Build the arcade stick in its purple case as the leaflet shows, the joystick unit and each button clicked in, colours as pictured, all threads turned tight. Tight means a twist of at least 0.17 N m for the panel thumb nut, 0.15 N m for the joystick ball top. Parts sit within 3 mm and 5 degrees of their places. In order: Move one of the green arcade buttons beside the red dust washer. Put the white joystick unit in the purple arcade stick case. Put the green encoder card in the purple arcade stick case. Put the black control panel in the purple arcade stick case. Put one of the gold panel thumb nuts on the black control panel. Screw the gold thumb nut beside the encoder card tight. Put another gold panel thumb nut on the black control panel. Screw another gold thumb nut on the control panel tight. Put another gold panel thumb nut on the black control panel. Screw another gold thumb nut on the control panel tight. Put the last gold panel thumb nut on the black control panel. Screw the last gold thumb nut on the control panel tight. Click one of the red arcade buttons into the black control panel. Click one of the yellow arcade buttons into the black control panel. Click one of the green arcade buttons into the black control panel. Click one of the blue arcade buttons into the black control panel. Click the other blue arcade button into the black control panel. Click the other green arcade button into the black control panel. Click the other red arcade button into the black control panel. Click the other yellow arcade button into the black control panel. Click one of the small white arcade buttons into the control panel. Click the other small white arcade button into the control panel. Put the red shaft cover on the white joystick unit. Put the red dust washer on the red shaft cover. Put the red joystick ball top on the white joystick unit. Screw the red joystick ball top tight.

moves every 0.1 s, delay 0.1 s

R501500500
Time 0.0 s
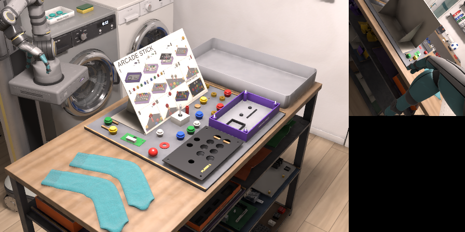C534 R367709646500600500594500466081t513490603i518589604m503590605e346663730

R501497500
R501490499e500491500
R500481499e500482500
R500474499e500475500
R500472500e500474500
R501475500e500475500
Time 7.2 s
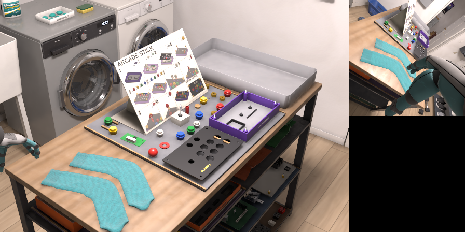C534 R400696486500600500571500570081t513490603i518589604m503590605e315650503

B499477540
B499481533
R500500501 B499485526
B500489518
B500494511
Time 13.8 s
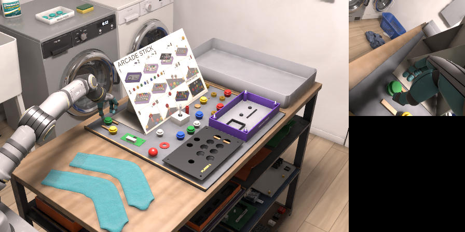C534 R438744614500600500557500582037t513514605i518564606m504564605e404687516

hold
R501501499
Rt500503500i500496500m500497500
Rt500505500i500494500m500495500
Rt500505500i500494500m500495500
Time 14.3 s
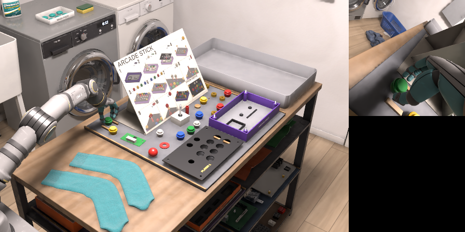C534 R438746614500600500557500582033t513516605i518561606m504562605e405688516

Rt500505500i500494500m500495500
Rt500504500i500494500m500495500
Rt500504500i500494500m500495500
Rt500505500i500499500m500495500
Rt500501500i500500499m500495500
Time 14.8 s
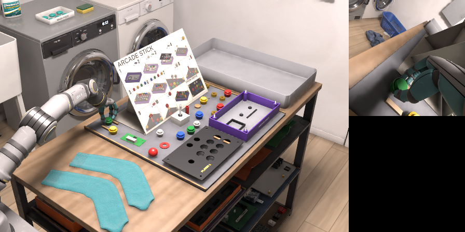C534 R438746614500600500557500582022t513521605i518556606m503555606e405688516

Rt500503499i500495499m500499499
Rt500508498i500491498m500497498
Rt501511497i500490498m500497498
hold
Rt501512497m500497499
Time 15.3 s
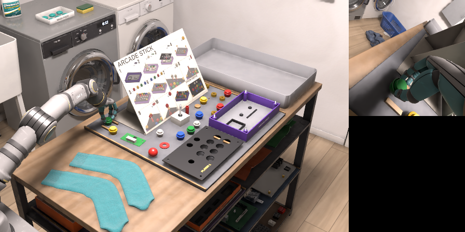C534 R438746614500600500557500582020t513521604i518553606m503554605e405688516

Rt501512497
Rt501513497i499490497m500496499
Rt502514497
Rt502514496
Ri499489496
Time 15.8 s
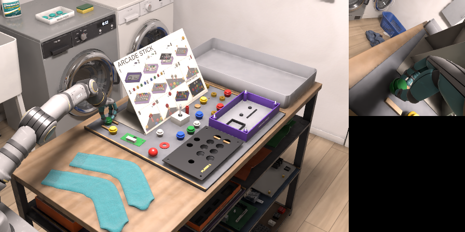C534 R438746614500600500557500582018t512522604i518554606m503552604e405688516

R500498499m500499500
R500484498
R500468493
R501458478
R503460460500499500500e505457460
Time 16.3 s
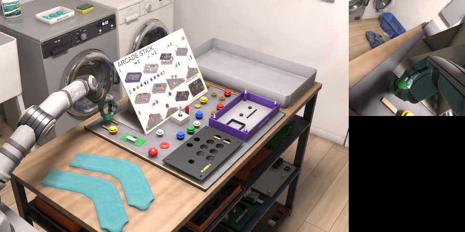C534 R438736610500600500557500582018t512522604i519554606m503552605e404683513

R509469446e506454450
R516478441e505461448
R526487442
R535493446500499501500
R546498455
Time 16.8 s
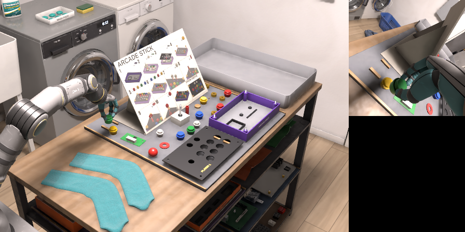C534 R446728587500600500556500583018t512523604i519554606m503552605e407667492

R554501464
R560505476499499500500
R562510486t503513497i498488496m501499500
R561518497500499500500
R556526504500499500500
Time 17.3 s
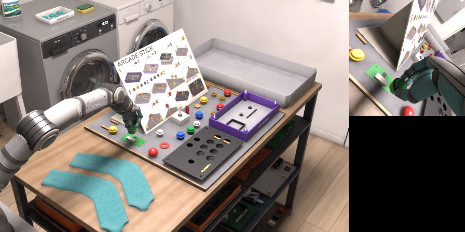C534 R472731577500600500555500584018t513522604i517554606m504553605e418675488

R541533506
R524535505
R509524504
R503512502
hold
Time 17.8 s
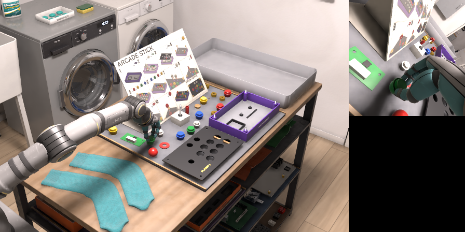C534 R483743579500600500554500584019t513522604i517554606m504552605e423688494

hold
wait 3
R499502499
R499506498
R499508498
R500507499t501510497i500491497m499500500
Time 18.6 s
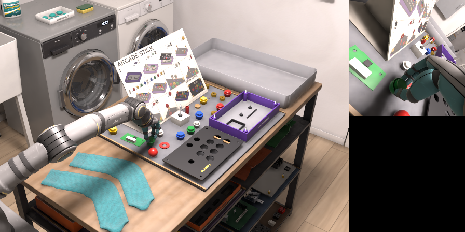C534 R483745579500600500554500584019t513522604i517554606m504552605e424687494

Rt500503499i500497499m499500500
Rt500499500i500501500m500501500
Rt500499500i500501500m501502500
Rt500498500i500502500m501503500
Rt500498500i500502500m500503500
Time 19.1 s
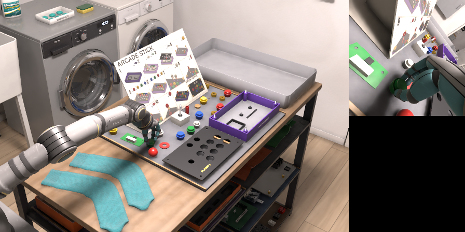C534 R483746579500600500554500584022t513520604i517556606m504553605e424688494

Rt500494500i500507500m500508500
Rm500508501
Rt500497500
Rm500503500
Rt500501500
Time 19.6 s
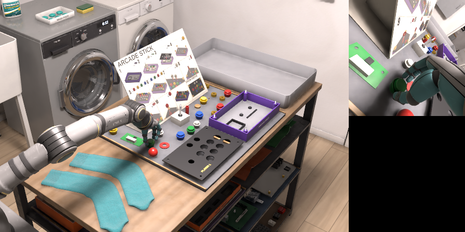C534 R483746579500600500554500584035t513515604i517563606m504562605e424688494

Ri501500500
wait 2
R500493500
R500483500
R496467500500499500500
R490454500500498500500e494485495
R476451500500497500500
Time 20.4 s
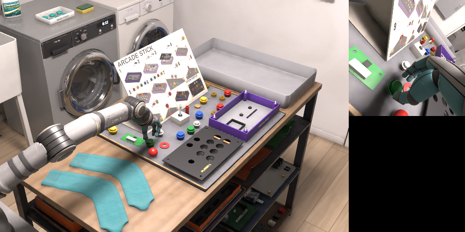C534 R482739579500600500554500584034t513516604i518563606m504563605e422685493

R462456500500496500500
R449468500500496500500
R441478501500496500500
R438488501500496501500
R437493501500496501500
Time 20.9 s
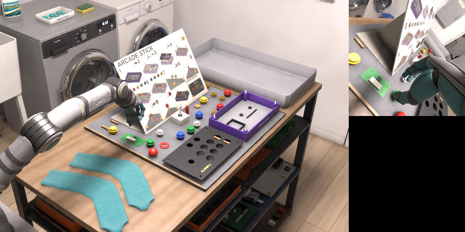C534 R460723579501600500549500587034t513516604i518563606m504563605e413669486

R436498501500496501500
R436500501500496500500
R436503501500496500500
R438505501500496501500
R448507501500497501500
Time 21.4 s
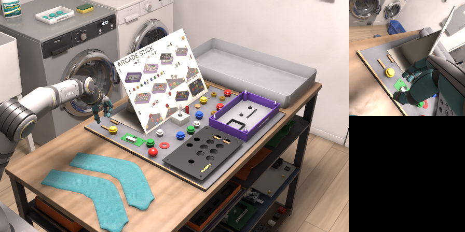C534 R434723580501600501544499590034t513516604i518563606m504563605e399658482

R461506501500497501500e486493498
R478504500
hold
R498500500
hold
